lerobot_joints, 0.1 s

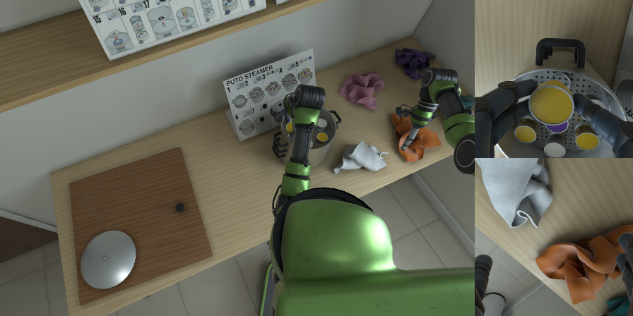R joints -4 58 21 3 -115 4, 696 -173 180, 7 1 -100, 100 0 7, 126, tips 0 -75 146, 12 74 147, -12 74 147. L joints 2 18 103 -17 -91 -154, 587 264 242, -10 -6 -99, 83 55 -11, 33, tips 0 25 145, 12 -25 146, -12 -25 146. Torso joints 733. Base. Camera 13 306 1131, 41 13 -90, 21 -98 -5
{"right_j1.pos": -4.0, "right_j2.pos": 58.2, "right_j3.pos": 21.3, "right_j4.pos": 2.9, "right_j5.pos": -115.2, "right_j6.pos": 4.3, "right_grip.pos": 100, "right_thumb_x.pos": 0.0, "right_thumb_y.pos": -74.9, "right_thumb_z.pos": 145.6, "right_index_x.pos": 11.5, "right_index_y.pos": 73.6, "right_index_z.pos": 146.7, "right_middle_x.pos": -11.5, "right_middle_y.pos": 73.6, "right_middle_z.pos": 146.7, "left_j1.pos": 2.2, "left_j2.pos": 18.0, "left_j3.pos": 102.9, "left_j4.pos": -16.8, "left_j5.pos": -91.2, "left_j6.pos": -153.8, "left_grip.pos": 26, "left_thumb_x.pos": 0.0, "left_thumb_y.pos": 25.2, "left_thumb_z.pos": 144.5, "left_index_x.pos": 11.5, "left_index_y.pos": -25.1, "left_index_z.pos": 146.4, "left_middle_x.pos": -11.5, "left_middle_y.pos": -25.3, "left_middle_z.pos": 146.4, "t1.pos": 733.0, "forward.pos": 0.0, "left.pos": 0.0, "turn_left.pos": 0.0}

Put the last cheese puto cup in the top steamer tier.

{"right_j1.pos": -4.0, "right_j2.pos": 58.0, "right_j3.pos": 21.8, "right_j4.pos": 2.9, "right_j5.pos": -115.5, "right_j6.pos": 4.3, "right_grip.pos": 100, "right_thumb_x.pos": 0.0, "right_thumb_y.pos": -74.8, "right_thumb_z.pos": 145.6, "right_index_x.pos": 11.5, "right_index_y.pos": 73.6, "right_index_z.pos": 146.8, "right_middle_x.pos": -11.5, "right_middle_y.pos": 73.6, "right_middle_z.pos": 146.8, "left_j1.pos": 0.6, "left_j2.pos": 18.9, "left_j3.pos": 100.3, "left_j4.pos": -16.8, "left_j5.pos": -89.5, "left_j6.pos": -152.7, "left_grip.pos": 15, "left_thumb_x.pos": 0.0, "left_thumb_y.pos": 14.3, "left_thumb_z.pos": 141.4, "left_index_x.pos": 11.5, "left_index_y.pos": -15.5, "left_index_z.pos": 144.2, "left_middle_x.pos": -11.5, "left_middle_y.pos": -15.6, "left_middle_z.pos": 144.1, "t1.pos": 733.0, "forward.pos": 0.1, "left.pos": -0.1, "turn_left.pos": 0.0}
